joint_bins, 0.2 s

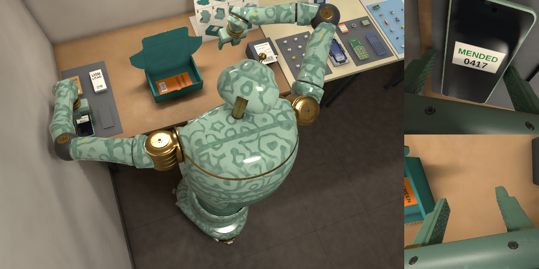R joints 132 35 -120 109 -102 78 -137, 511 -158 1002, 21 2 -98, 5 -100 -1, 60. L joints 80 71 -88 77 119 -104 40, 428 539 820, -24 5 -97, 1 -100 -5, 88. Torso joints 276. Base. Camera -213 252 2046, 32 -15 -93, -32 -95 4

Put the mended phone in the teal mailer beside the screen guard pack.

128 128 128 128 128 128 128 138 128 127 128 127 128 128 128 204 128 128 128 128
